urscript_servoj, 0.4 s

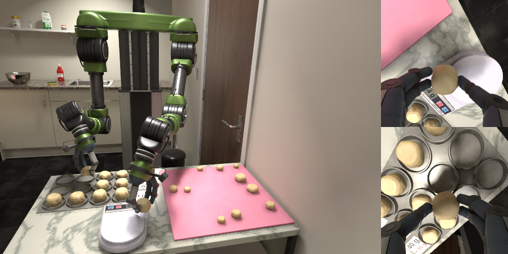R joints 11 -5 128 33 -96 135, 440 -230 80, 1 0 -100, -71 -71 -1, 41, tips 0 -29 145, 12 28 146, -12 29 146. L joints -19 39 65 15 -68 157, 710 -20 88, -1 0 -100, 76 -65 -1, 39, tips 0 28 145, 12 -28 147, -12 -28 147. Torso joints 638. Base. Camera 1361 -34 563, -92 22 -32, 22 97 4
servoj([0.1924, -0.0955, 2.2315, 0.5705, -1.6710, 2.3582]) # right
rq_move(173) # right
set_thumb([0.000, -0.029, 0.145]) # right
set_index([0.012, 0.028, 0.146]) # right
set_middle([-0.012, 0.029, 0.146]) # right
servoj([-0.3279, 0.6850, 1.1424, 0.2575, -1.1819, 2.7462]) # left
rq_move(176) # left
set_thumb([0.000, 0.028, 0.145]) # left
set_index([0.012, -0.028, 0.147]) # left
set_middle([-0.012, -0.028, 0.147]) # left
set_torso([0.638])
set_base([0.000, 0.000, 0.0000])

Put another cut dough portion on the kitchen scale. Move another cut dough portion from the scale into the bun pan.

servoj([0.3117, -0.2516, 2.2583, 0.6129, -1.6276, 2.2001]) # right
rq_move(177) # right
set_thumb([0.000, -0.027, 0.145]) # right
set_middle([-0.012, 0.028, 0.146]) # right
servoj([-0.3951, 0.9260, 0.6681, 0.2444, -0.9316, 2.7594]) # left
rq_move(182) # left
set_thumb([0.000, 0.026, 0.145]) # left
set_index([0.012, -0.027, 0.146]) # left
